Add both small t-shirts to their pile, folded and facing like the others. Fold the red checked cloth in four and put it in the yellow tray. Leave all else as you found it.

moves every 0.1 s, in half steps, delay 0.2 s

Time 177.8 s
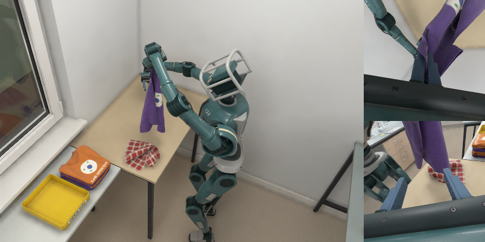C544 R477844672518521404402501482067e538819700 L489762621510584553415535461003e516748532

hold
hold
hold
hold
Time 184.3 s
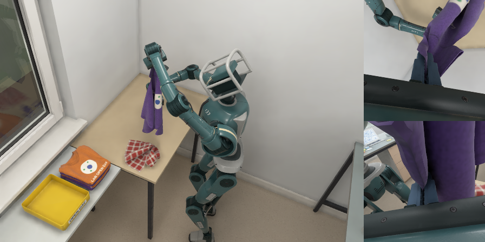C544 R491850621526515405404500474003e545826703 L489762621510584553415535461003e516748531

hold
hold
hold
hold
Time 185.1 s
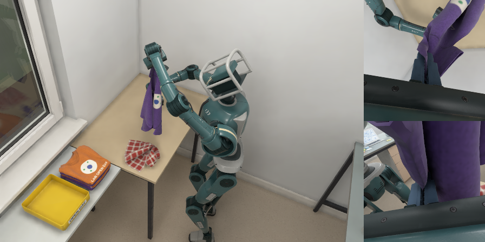C544 R491850620526515405404500474003e545826702 L489762621510584553415535461003e516748531

hold
hold
hold
hold
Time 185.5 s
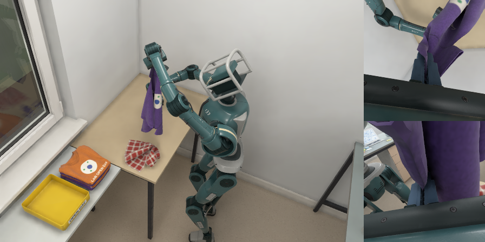C544 R491850620526515405403500474003e545826702 L489762621510584553415535461003e516748531

hold
hold
hold
hold
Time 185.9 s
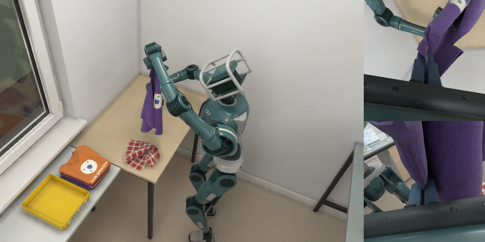C544 R491850620526515405403500474003e545826702 L489762621510584553415535461003e516748531

hold
hold
hold
hold
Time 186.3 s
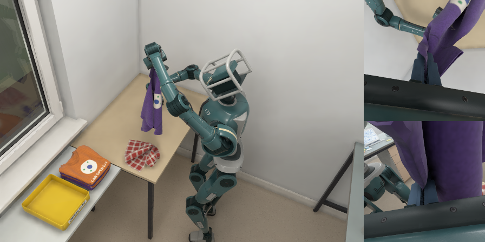C544 R491850620526515405403500474003e545826702 L489762621510584553415535461003e516748531

R498490521508508499500 L494494501499490494500
R496480541514516498500 L488490499499478487500
R496474550517520499500 L487490499498472486500
R495476548519518498500 L487492499498472486500
R494476546519518498500 L486494498500474485500
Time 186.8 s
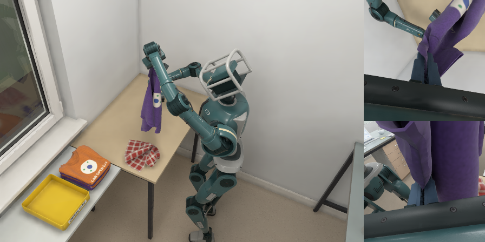C544 R491847626519521404402503481003e548823706 L487761621510584554422540452003e516748532

R495476544517518499500 L484494498501474487500e509494505
R498474545517518499500 L484494498501472487500
R498474545519518498500 L487494499498472486500
R497474543519518498500 L486498498498472486500
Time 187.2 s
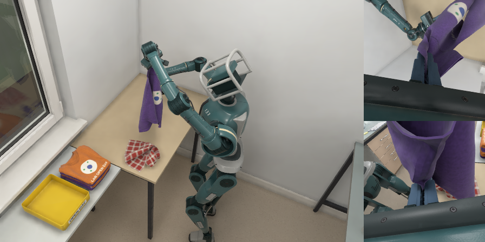C544 R490842635508533406400505494003e557816711 L484760620508583555435547440003e517747534

R499474542517518499500 L486500498498472486500
R501474541517518499500 L488498497500472485500
R501474541517518499500 L488498499500474485500
R502474539519518498500 L488498497498474486500
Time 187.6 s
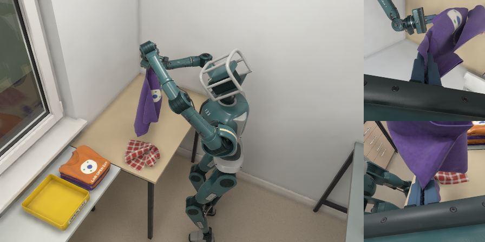C544 R489836645494547412401506510003e565810714 L481759620505583556458552426003e518747535

R504474538518518496500 L486500498498472486500
R506474537517518499500 L488498497500472485500
R508474534518516501500 L488500497500474485500
R508472534519514503500 L488502497500474485500
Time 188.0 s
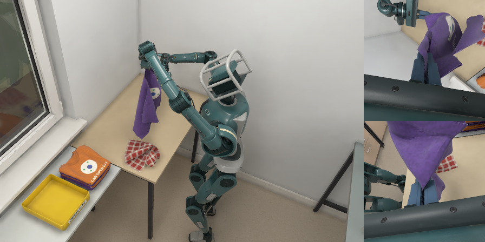C544 R490830654483558421403505525003e571806716 L478759620503583556480555419003e518747536

R509474535519514503500 L488504497502474484500
R509474535519512504500 L487504495503474483500
R511472535518512505500 L487506495503474483500
R511474535518512505500 L487510495502474484500
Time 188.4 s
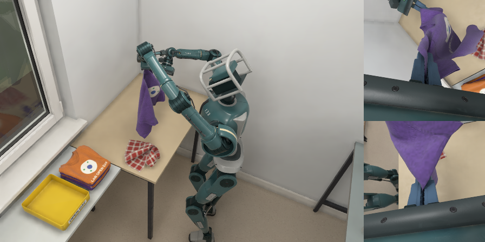C544 R492825661475567430406500535003e578804717 L476759619502582557500557418003e518747536

R511474535519512504500 L487512495502474484500
R510472533519512504500 L488510497502474484500
R510472533519512504500 L489512494503474483500
R512472532519512503500 L489514494503474483500
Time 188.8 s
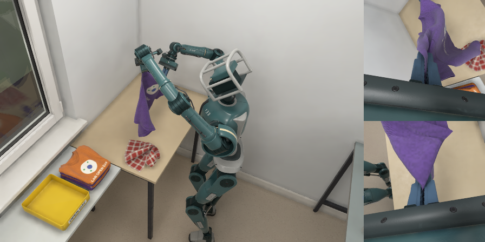C544 R494819669465576445410490543003e582802717 L473761618501581559526557422003e517747533

R511472530517512503500 L489514494502474484500
R509470531518512505500 L489514496501474482500
R509470529519512504500 L489514496501474482500
R510470526519512504500 L489514496502474484500e507494490
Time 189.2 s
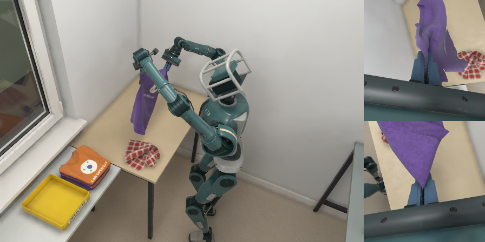C544 R497813676458581459415481549003e585801717 L470764617499580560548553430003e517747531

R508470523519512504500 L491514495502474484500e509492490
R506470524519512504500 L494514496503474483500e504496489
R505470522519510503500 L492516497503474483500
R504468518520506500500 L492514497503474483500
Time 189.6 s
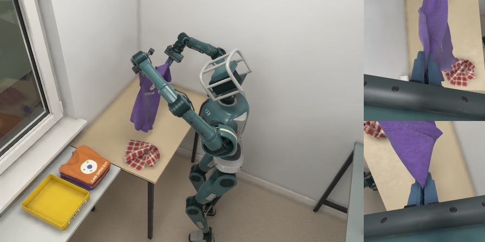C544 R498807681453584474420472553003e585800717 L468767616498579561565547441003e518746529

R503468516521502497500 L492512497504476481500
R504468518521500497500e474482496 L494514496506476480500
R504466518521502497500 L495516498506476480500
R503464516521502497500 L495516498505476482500
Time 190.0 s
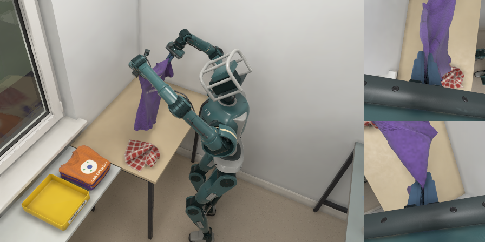C544 R499799686452587490423463551003e580799717 L466770615497577563583538458003e518746527

R502466514522500495500 L494516496505476482500
R502466514522500495500 L495516498504476481500
R501464513521502497500 L495516498504476481500
R501462513521502497500e477476493 L497518499505476482500
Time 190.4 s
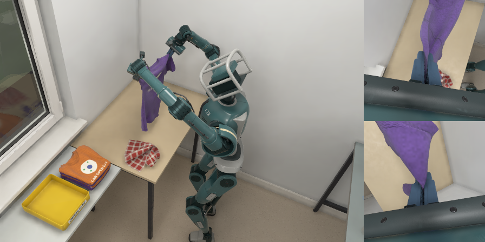C544 R500792689454589505422457545003e574795716 L465774615496575566593527476003e518746524

R500464511521500497500e490462491 L497516499507478482500
R501464508521500497500e502452490 L497518497506476480500
R501466508521502497500e507454490 L497518497505478482500
R501478506e506470493 L499510498504486489500
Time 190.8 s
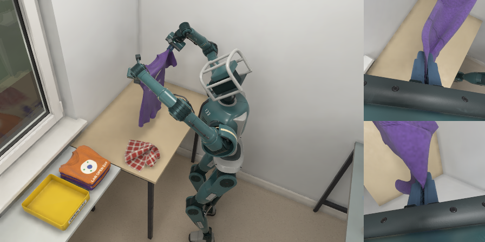C544 R500784692456588519421452539003e569789714 L464778615495573568599513494003e518746522

hold
hold
R500500500 L501500502
hold
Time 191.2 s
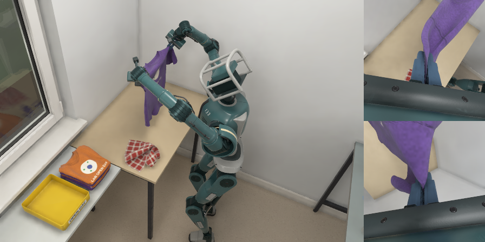C544 R500780693457587525421450536003e570782713 L464780614493572569600506503003e519746520

L500500500
hold
hold
hold
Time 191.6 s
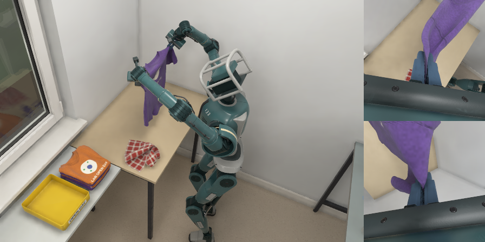C544 R500780693457587525421450536003e570782713 L464780614493572569600507503003e518746521

hold
hold
hold
hold
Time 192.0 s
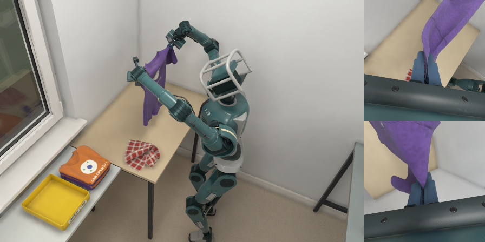C544 R500780693457587525421450536003e570782713 L464780614494572569600507502003e518746521

hold
hold
hold
hold
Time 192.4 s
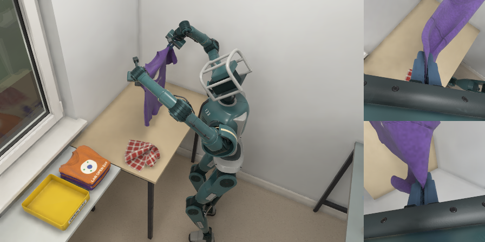C544 R500780693457587525421450536003e570782713 L464780614494572569600507502003e518746521

hold
hold
hold
B497501500
B487505500
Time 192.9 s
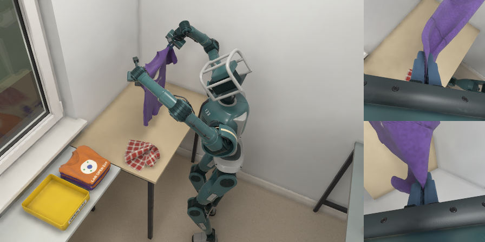C544 R500780693457587525421450536003e570782713 L464780614494572569600507502003e518746521

B472510501
L507496497500500500500 B458514501
B450516501
B447517501
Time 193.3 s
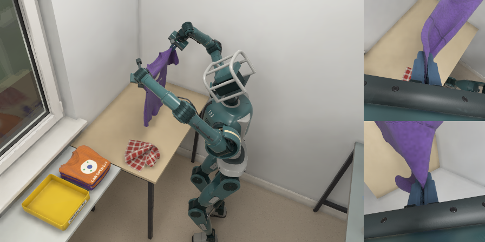C544 R507780689457587525421451536003e575782710 L471780611494572569600506503003e524746518

B451517501
B459514501
B472510501
B487504500
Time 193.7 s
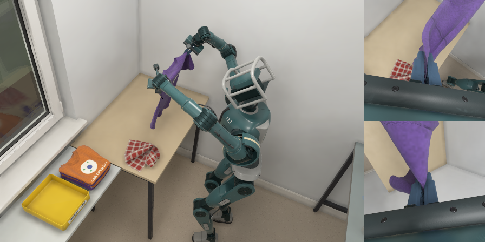C544 R529780679457587525421450535003e596782700 L493780600493572569600506503003e545746508

hold
hold
hold
hold
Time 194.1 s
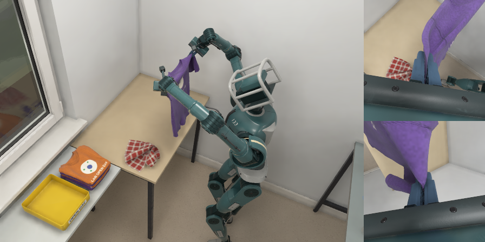C544 R533780677457587525421450535003e603782697 L497780598493572569600506503003e552746504

hold
hold
hold
hold
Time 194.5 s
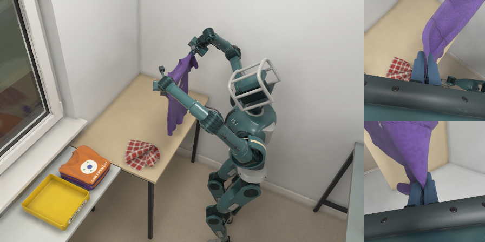C544 R533780676457587525421450535003e603782697 L497780598493572569600506503003e552746505

hold
hold
hold
hold
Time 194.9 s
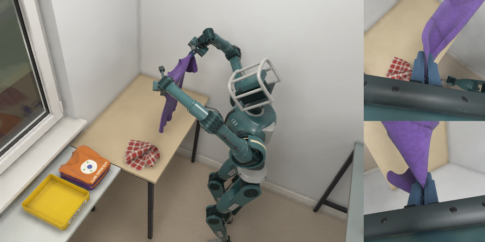C544 R533780676457587525421450535003e603782697 L497780598493572569600506503003e552746505

hold
hold
hold
hold
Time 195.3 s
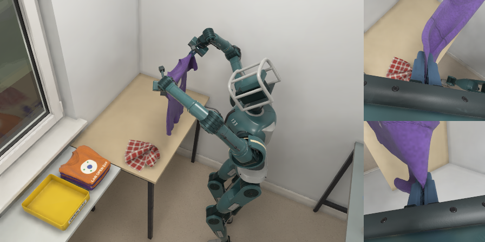C544 R533780676457587525421450535003e603782697 L497780598493572569600506503003e552746505

hold
hold
hold
hold
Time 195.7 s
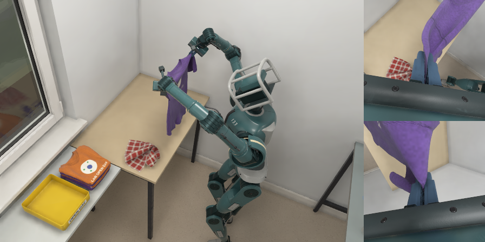C544 R533780676457587525421450535003e603782697 L497780598493572569600506503003e552746505

hold
hold
hold
hold
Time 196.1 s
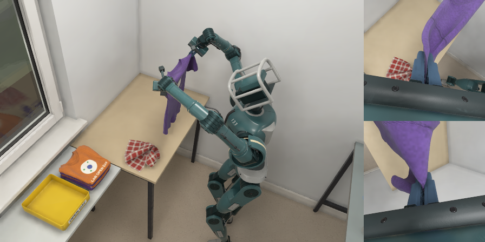C544 R533780676457587525421450535003e603782697 L497780598493572569600506503003e552746505

hold
hold
hold
hold
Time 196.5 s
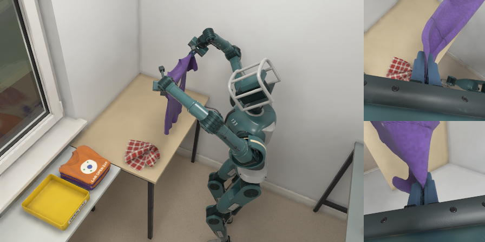C544 R533780676457587525421450535003e603782697 L497780598493572569600506503003e552746505

hold
hold
hold
hold
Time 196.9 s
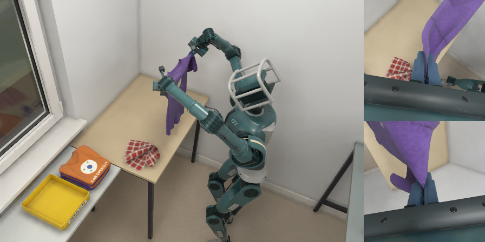C544 R533780676457587525421450535003e603782697 L497780598493572569600506503003e552746505

hold
hold
hold
hold
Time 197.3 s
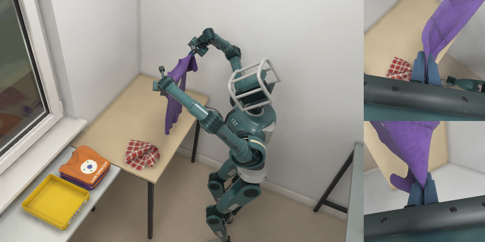C544 R533780676457587525421450535003e603782697 L497780598493572569600506503003e552746505

hold
hold
hold
hold
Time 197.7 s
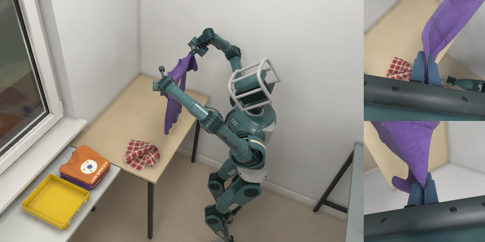C544 R533780676457587525421450535003e603782697 L497780598494572569600506503003e552746505

B491503500
B477508500
B462513500
B453515500
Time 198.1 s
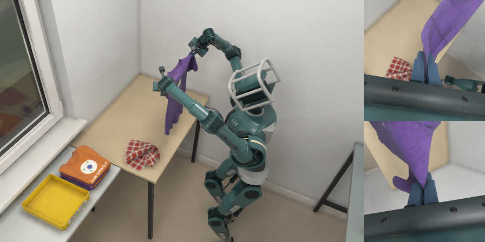C544 R535781676457587525421451535003e604782696 L499780598494572569600506503003e553746504

B452516500
B457514499
B469511499
B484505500
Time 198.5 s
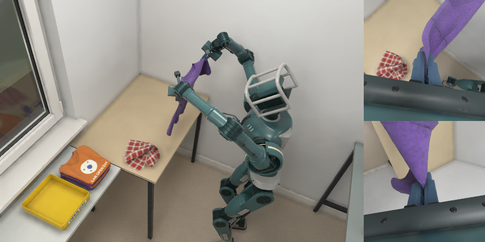C544 R555780667457587525421450535003e622782688 L519779588493572569600506503003e571746496

hold
hold
hold
hold
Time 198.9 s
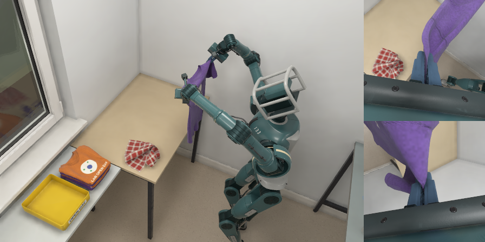C544 R561780664457586525421450535003e630782684 L525779585493572569600507503003e579746492

hold
hold
hold
hold
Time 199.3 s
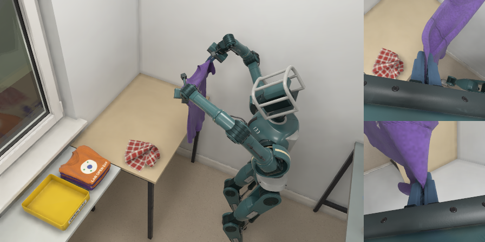C544 R560780664457587525421450535003e630782684 L524780586494572569600506503003e579746492

hold
R500506500e500506500 L500506500e500506500
R500520500e500518500 L500518500e500518500
R500532500e500532500 L500532500e500532500
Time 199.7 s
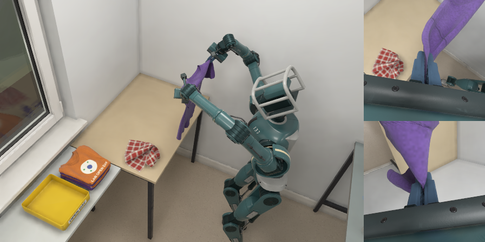C544 R560780664457587525421450535003e630782684 L524780586494572569600506503003e579746492

R500542500e500542500 L500542500e499540498
R500550500e503546503 L500552500e498544496
R500548500e503544501 L500548500e499542498
R500540500e500542500 L499542498e500540500
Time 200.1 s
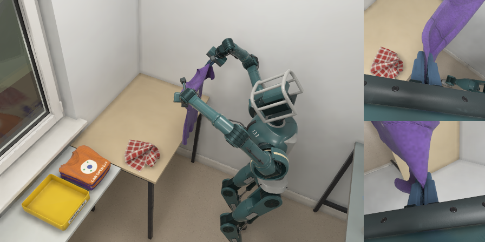C544 R560788664457587525421450535003e630788684 L524788586494572569600506503003e579752492

R500538500e500540500 L499538498e500540500
R500540500e500540500 L500540500e500540500
R500542500e500540500 L500540500e500540500
R500540500e500540500 L500540500e500540500
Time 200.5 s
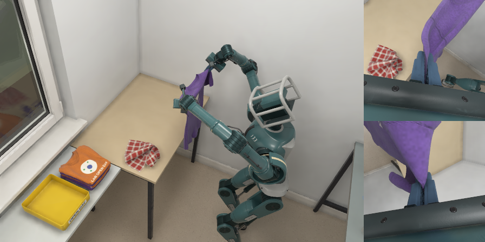C544 R560797664457587525421450535003e630798685 L524797586494572569600506503003e578761492

R500540500e500540500 L500540500e500540500
R500538500e500540500 L500538500e500540500
R500538500e500540500 L500538500e500540500
R500538500e500540500 L500538500e500540500
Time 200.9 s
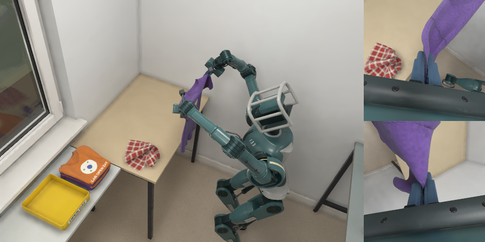C544 R560806664457587525421450535003e630807685 L524806586494572569600506503003e578770492

R500538500e500540500 L500540500e501540502
R500536500e499538498 L500536500e503540501
R500526500e497532497 L500524500e503536503
R500512500e497518497 L502512499e503520503
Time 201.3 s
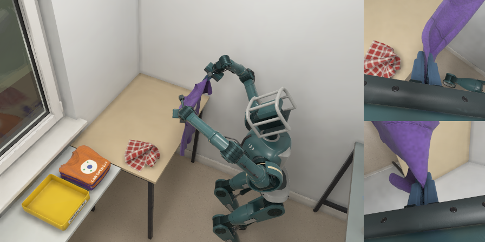C544 R560815664457587525421450535003e630815685 L524815586494572569600506503003e578778492

hold
R502500499 L500500500
hold
hold
